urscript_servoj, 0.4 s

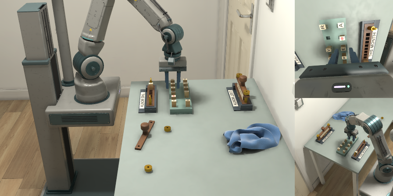R joints -30 16 -55 121 16 52 -124, 431 -123 865, -1 0 -100, -100 0 1, 34. Torso joints 369. Camera 405 -1619 1594, -5 88 -47, 100 3 -4
servoj([-0.5190, 0.2737, -0.9531, 2.1070, 0.2833, 0.9005, -2.1722])
rq_move(176)
set_torso([0.369])

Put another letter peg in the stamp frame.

servoj([-0.5136, 0.2973, -0.9561, 2.1142, 0.3128, 0.8803, -2.2005])
